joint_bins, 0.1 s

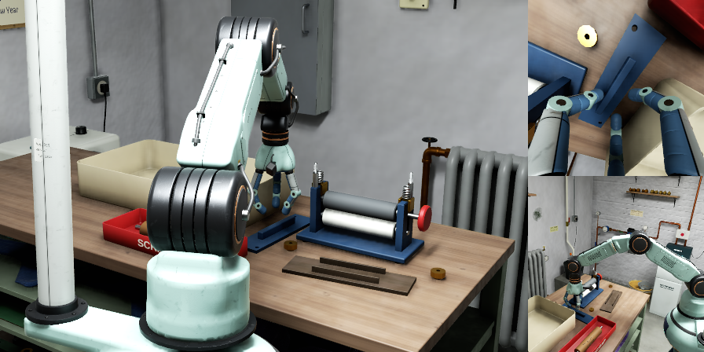R joints -14 51 67 -1 58 -63, 615 154 67, -1 0 -100, 21 98 0, 42, tips 0 -29 147, 25 14 146, -25 15 147. Torso joints 320. Base. Camera -835 -469 638, 87 39 -30, 41 -91 0

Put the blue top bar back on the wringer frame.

128 129 127 128 128 128 75 128 128 128 128 128 128 128 128 128 128 128 128 128
